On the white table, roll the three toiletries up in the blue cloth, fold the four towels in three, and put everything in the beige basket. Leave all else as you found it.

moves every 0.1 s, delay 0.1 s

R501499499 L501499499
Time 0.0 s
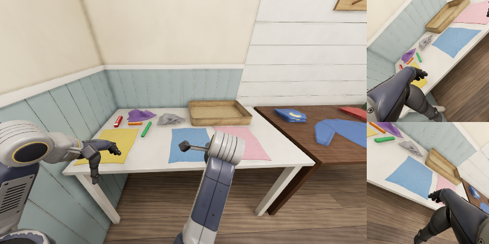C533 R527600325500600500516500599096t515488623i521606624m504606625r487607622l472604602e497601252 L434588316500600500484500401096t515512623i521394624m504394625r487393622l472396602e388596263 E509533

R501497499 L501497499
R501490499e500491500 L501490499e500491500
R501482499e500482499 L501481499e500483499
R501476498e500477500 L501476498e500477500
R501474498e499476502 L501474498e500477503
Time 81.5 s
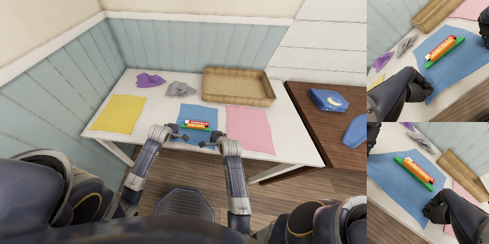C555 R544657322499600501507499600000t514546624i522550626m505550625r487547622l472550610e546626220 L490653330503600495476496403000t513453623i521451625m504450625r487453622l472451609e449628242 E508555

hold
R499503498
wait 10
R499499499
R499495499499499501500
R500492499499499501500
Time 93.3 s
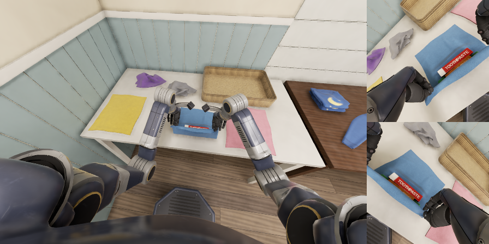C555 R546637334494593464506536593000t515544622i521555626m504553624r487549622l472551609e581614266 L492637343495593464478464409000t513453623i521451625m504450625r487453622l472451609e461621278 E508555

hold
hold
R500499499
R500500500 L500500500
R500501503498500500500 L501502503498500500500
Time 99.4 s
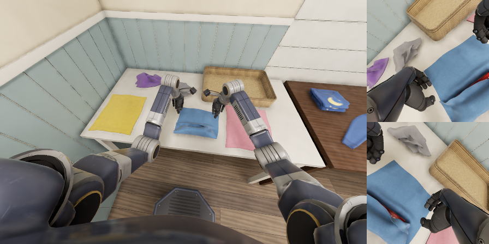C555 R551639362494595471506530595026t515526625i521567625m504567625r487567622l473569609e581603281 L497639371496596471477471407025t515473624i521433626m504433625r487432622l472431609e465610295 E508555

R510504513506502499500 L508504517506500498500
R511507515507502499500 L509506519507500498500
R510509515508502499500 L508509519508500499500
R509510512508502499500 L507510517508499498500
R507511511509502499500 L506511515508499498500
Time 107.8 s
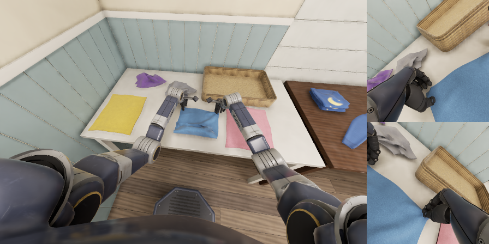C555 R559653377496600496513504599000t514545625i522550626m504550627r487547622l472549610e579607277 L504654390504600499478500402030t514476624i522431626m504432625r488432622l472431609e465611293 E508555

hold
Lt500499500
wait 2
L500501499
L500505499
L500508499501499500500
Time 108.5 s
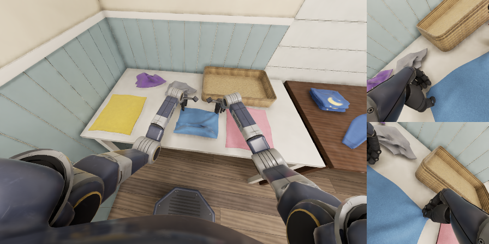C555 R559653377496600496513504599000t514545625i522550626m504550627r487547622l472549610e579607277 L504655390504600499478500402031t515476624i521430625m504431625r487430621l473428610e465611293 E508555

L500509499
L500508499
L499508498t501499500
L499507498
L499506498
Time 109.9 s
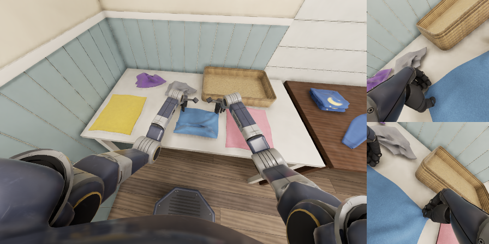C555 R559653378496600496513504599000t514545625i522550626m504550627r487547622l472549610e579607278 L504657391504600499479499402028t515476624i521433625m504434625r487433621l473431610e466610294 E508555

L499506498t500495500i500504500m500504500r500505500l500506500
L499505498t500494500i500504500r500505500l500506500
Li500504500m500504501r500505500l500506500
Lt501493499i500504500m500504500r500505500l500506500
L499504499t501492499i500505500m500504500r500505500l500506500
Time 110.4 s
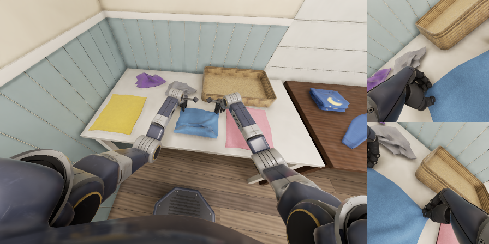C555 R559653378496600496513504599000t514545625i522550626m504550627r487547622l472549610e579607278 L504657391504600498479499402019t514473625i521439625m504439625r487441622l472440610e466610295 E508555

Li500505500m500505500r500505500l500506499
Lt500495500i500505500r500505500l500506499
Lt500495500i500505500m500504500r500505500l500506500
L499505497t500495500i500506500m500504500r500505500
Lt500494500i500506500m500505500r500505500
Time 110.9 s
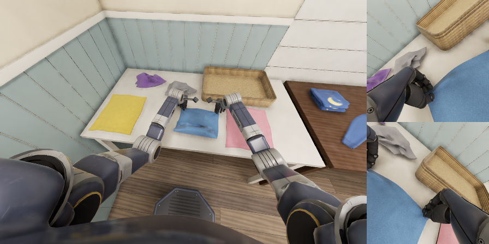C555 R559653378496600496513504599000t514545625i522550626m504550627r487547622l472549610e579607278 L505657391504600498479499402005t515466625i521446626m504445625r487449622l472449609e466610294 E508555

Lt500493499i500506498m500505500
Lt500498499m500505500
L499505499t500495499m500501500
Lt501490497i499503499m500500499
L498504498t501485496i499504498m500501499
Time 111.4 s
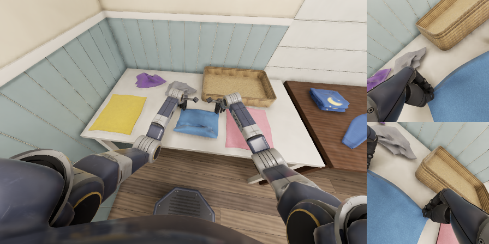C555 R559653378496600496513504599000t514545625i522550626m504550627r487547622l472549610e579607278 L505657391504600498479499402000t515466625i521453624m504451625r487453622l472451609e466610294 E508555

Lt501485496i499505498
hold
hold
L499504499500501501500
L499505499t502482493i499510496m501503498
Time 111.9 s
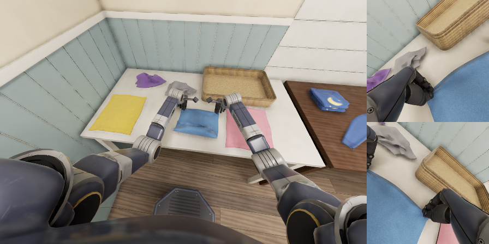C555 R559653378496600496513504599000t514545625i522550626m504550627r487547622l472549610e579607278 L505657391504600498478499402000t514463625i521451625m504451625r487453622l472451609e466610294 E508555

Lt503478491i499512495m501504498
L498505498
Lt503478492
hold
hold
R499498500 L498501498
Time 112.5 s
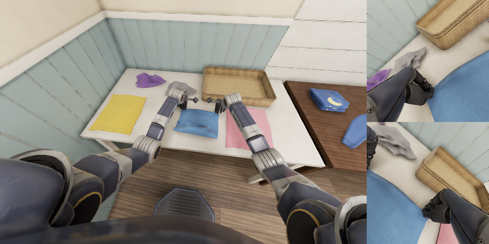C555 R559653378496600496513504599000t514545625i522550626m504550627r487547622l472549610e579607278 L505657391503600498478499403000t514461625i522454624m505450625r487453622l472451609e466610294 E508555

R499497500502499499500 L498496498
R499495499503499499500 L497490497500499500500t503480492m500506497
R499493497503499500500 L497485495501499500500
R499491496 L498484494
R499491496502500500500 L498484494502500499500
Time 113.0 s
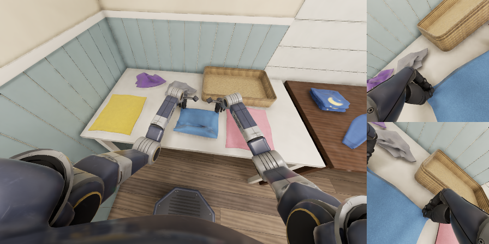C555 R559650377497600500512500599000t514545625i522550626m504550627r487547622l472549610e579608276 L504653389503600498479499402000t514459624i522455624m504449626r487453622l472451609e465611293 E508555

R499490496502500499500 L498485494
R498488494 L498486493501500500500
R498487492501500500500 L498486492501500500500
R498487491502500500500 L498486492502500500500
R498487490502500500500 L498487492502500500500
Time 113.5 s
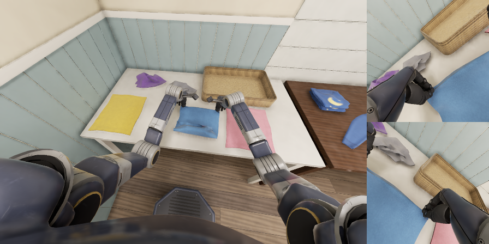C555 R558644374497600503512497599000t514545625i522550626m504550627r487547622l472549610e580610274 L503645386504600502479502402000t514459624i522455624m504449626r487453622l472451609e464613290 E508555

R498487491 L498489491
R498489493 L498491493501500500500
R498492494501500500500 L499494495
R499496496
hold
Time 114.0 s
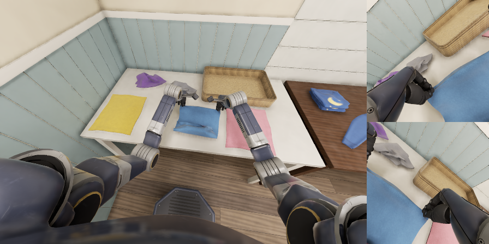C555 R557639371497600506512495599000t514545625i522550626m504550627r487547622l472549610e581612271 L502640382504600504479504402000t514458624i522455624m504449626r487453622l472451609e464615288 E508555

hold
hold
L499499499
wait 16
R499496497 L499495496501500499500
R499492494501500499500 L498490493
R498489491 L498487489501500500500
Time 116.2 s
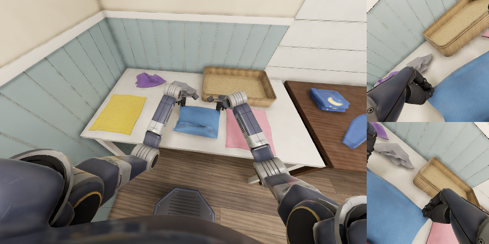C555 R557638371497600505512495599000t514545625i522550626m504550627r487547622l472549610e581612271 L502639382504600504479505402000t514458624i522455624m504449626r487453622l472451609e463615287 E508555

R498487489502500500500 L498486487502500500500
R498487489 L497486486502501499500
R498489488501500500500 L497487486502501499500
R497490487502500500500e503502494 L497489486502500499500
R497491486502499499500 L498490485
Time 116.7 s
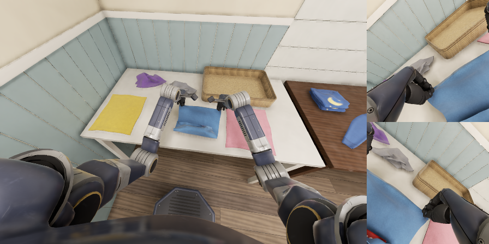C555 R556632366498600509512492599000t514545625i522550626m504550627r487547622l472549610e581614268 L501632376505600508478509403000t514458624i522455624m504449626r487453622l472451609e462618283 E508555

R497491486502499499500 L497491484502500500500
R497492485502500500500 L497492483503500500500
R497493483503500500500 L497493482503500499500
R497493482503500500500 L496493482503500499500
R496494481503500500500 L496494482503500499500
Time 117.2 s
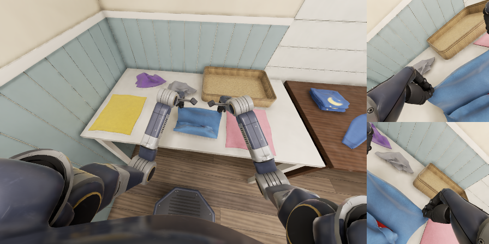C555 R554628358498599514511487599000t514545625i522550626m504550627r487547622l472549610e581617261 L499628367507599513479514403000t513458624i522455624m504449626r487453622l472451609e460622276 E508555

R496495480503500499500 L496495481503500499500
R496495481503500499500 L496496481503500500500
R496496481503500500500 L497497481503500500500
R497499481503500500500 L497498481503500499500
R497501481504500499500 L496500481503500499500
